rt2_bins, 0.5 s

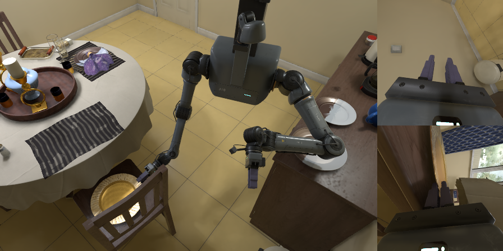R 478 -458 481, 87 -46 -17, 15 -8 99, 9. L 562 185 992, 89 21 -39, -38 -9 -92, 30. Base. Camera 1086 119 1897, -61 -24 -75, -35 94 -1

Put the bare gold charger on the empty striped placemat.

0 121 132 127 128 128 128 254 128 128 128 128 128 128 174 128 128 128
